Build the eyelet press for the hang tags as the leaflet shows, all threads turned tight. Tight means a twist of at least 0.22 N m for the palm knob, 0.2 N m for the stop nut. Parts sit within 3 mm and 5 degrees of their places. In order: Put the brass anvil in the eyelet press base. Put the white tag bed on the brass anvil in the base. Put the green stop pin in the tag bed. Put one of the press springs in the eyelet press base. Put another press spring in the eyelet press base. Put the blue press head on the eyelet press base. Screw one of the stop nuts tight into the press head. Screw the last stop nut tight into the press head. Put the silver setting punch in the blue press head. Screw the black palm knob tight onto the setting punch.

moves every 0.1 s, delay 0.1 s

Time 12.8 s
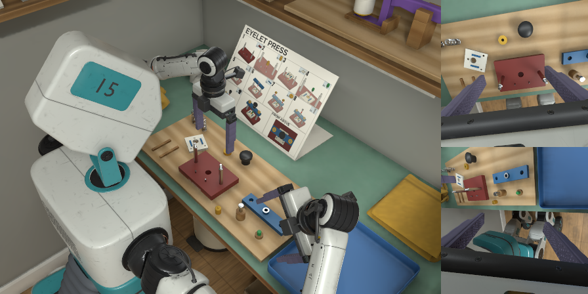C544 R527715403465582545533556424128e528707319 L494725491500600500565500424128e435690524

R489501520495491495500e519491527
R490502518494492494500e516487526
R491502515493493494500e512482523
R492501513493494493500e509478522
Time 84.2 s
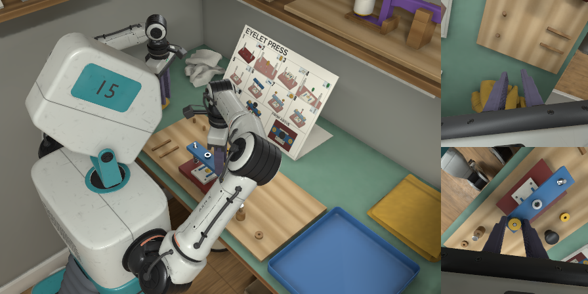C544 R499733470500600500509500600034e514651397 L452731547500600500466500406028e381686536

R500500500500447500500e513513502
R500500500500447500500
R500500500501446500500
R500501500501446500500
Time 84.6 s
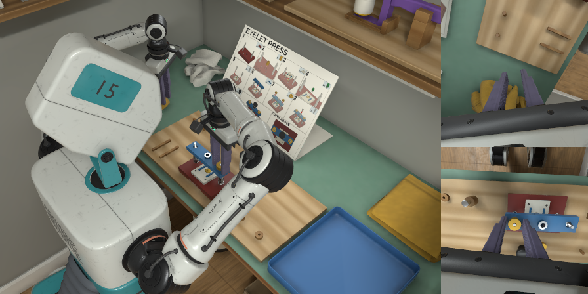C544 R499733470500600500435500576034e521658398 L452731547500600500466500406028e381686536

R500501500500447500500
R500500500500447500500e508512504
R500500500500447500500
R500500500501447500500
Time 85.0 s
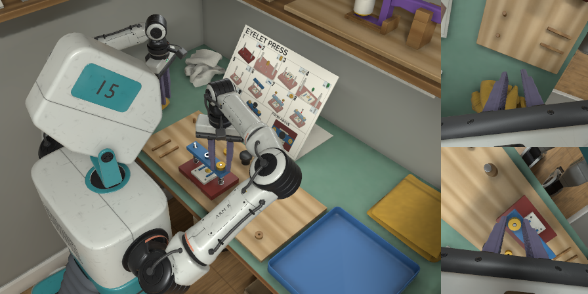C544 R499733470500600500400500505034e526664400 L452731547500600500466500406028e381686536

R500500500501446500500
R500500500500446499500
R500501500500447499500e505511504
R500501500500447500500
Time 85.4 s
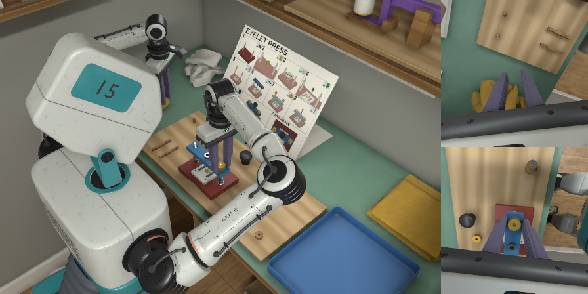C544 R499733470500600501427501432034e530671401 L452731547500600500466500406028e381686536

R500500500500447500500
R500500500500447500500
R500500500500446500500e503510504
R500500500500446500500
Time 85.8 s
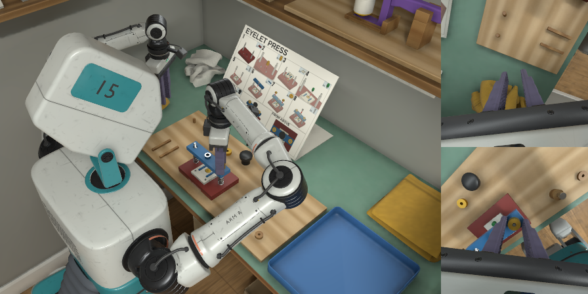C544 R499733470500600501498501400034e532676403 L452731547500600500466500406028e381686536

R500500500500447499500
R500500500500447499500
R500500500500446500500
R499500500500446500500e502507502
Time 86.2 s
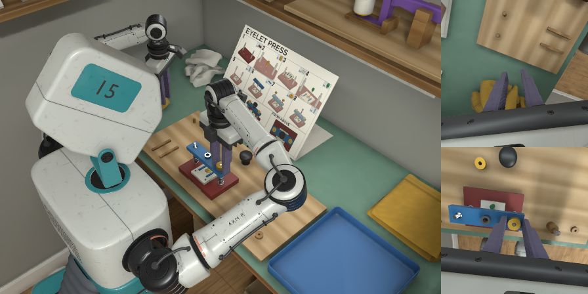C544 R499733470500600501571500430034e533681405 L452731547500600500466500406028e381686536

R500500500500459500500e500499500
R500500500500480500500
hold
hold
